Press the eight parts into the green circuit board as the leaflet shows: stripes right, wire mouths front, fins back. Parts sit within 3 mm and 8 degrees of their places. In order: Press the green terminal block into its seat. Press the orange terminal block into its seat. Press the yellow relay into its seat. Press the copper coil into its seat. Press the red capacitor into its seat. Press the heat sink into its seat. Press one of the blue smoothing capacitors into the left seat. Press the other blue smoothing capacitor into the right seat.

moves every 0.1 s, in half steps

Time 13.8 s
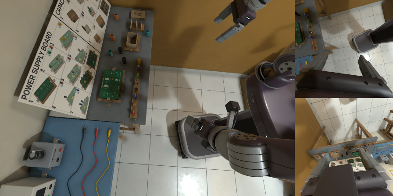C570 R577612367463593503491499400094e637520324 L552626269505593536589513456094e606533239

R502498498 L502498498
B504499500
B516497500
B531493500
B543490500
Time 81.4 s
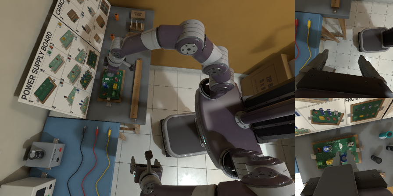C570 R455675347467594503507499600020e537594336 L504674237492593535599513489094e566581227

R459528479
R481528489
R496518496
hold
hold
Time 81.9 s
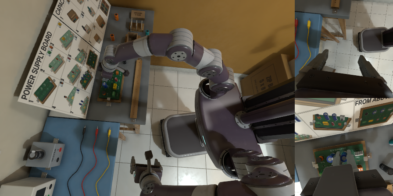C570 R449681344466594503507500600020e532600335 L505674237492593535599512489094e566581227

hold
R502500500
R502502500
R502504500
R502506500
R502508500
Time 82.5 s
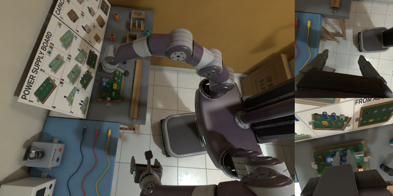C570 R449682344466594503507500600020e532600335 L504674237492593535599512489094e566581227

R502510500
R502506500500500502500
hold
hold
hold
R502510500
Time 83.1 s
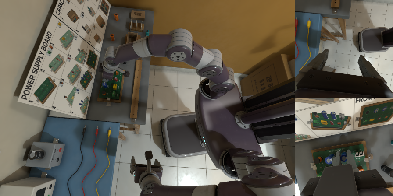C570 R449683344465594503507500600020e532600335 L505674237492593536599512489094e566581227

R502516500
R502520500
R502524500
R502524500
R502522500
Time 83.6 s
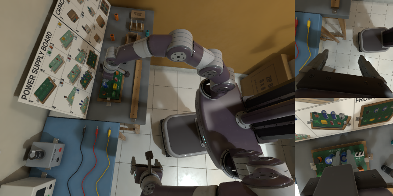C570 R449683344464593503507500600020e531601335 L505674237492593536599513489094e566581227

R502514500
R502504500
R502498500
R502494500
R502492500
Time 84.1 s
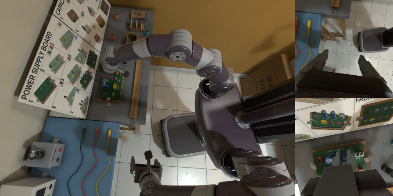C570 R449683344465594502507500600020e532601335 L504674237492593535599512489094e566581227

hold
hold
R502492500500500500510
R502492500500500500507
hold
hold
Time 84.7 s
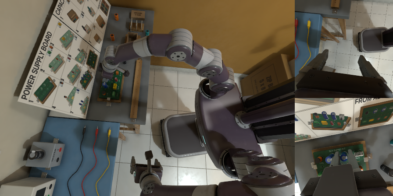C570 R449682344465594502507500600027e532600335 L505674237492593535599513489094e566581227

hold
hold
hold
R502478498
R504454498
R510428499
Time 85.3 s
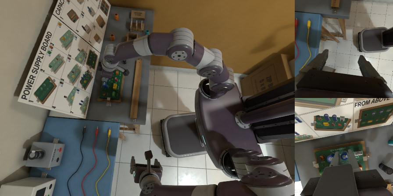C570 R449678344465594502507500600027e533598335 L504674237492593535599512489094e566581227

R522410500
R544406497
R562414497
R575430496
R579448496500500498540
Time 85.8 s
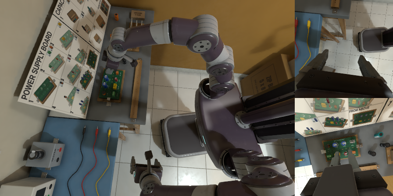C570 R461656343465593503507500600027e548584334 L505674237492593536599512489094e566581227

R565468495500500498540
R544482497500500498540
R524492498500500498528
hold
hold
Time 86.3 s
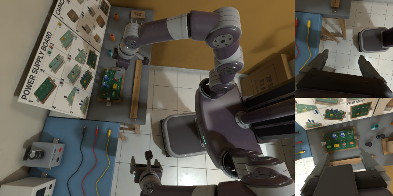C570 R471652342465594503507500600094e557578333 L504674237492593536599512489094e566581227

R502498500
hold
hold
hold
hold
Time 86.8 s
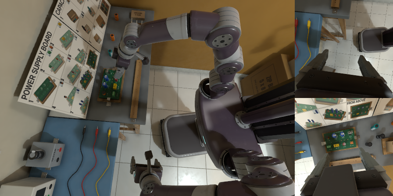C570 R471652342465594503507500600094e557578333 L504674237492593535599512489094e566581227

hold
hold
hold
hold
hold
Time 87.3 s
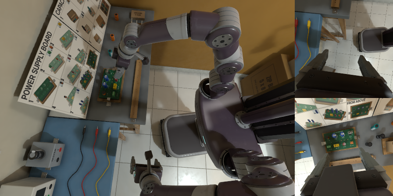C570 R471652342465594503507500600094e557578333 L504674237492593535599512489094e566581227

done
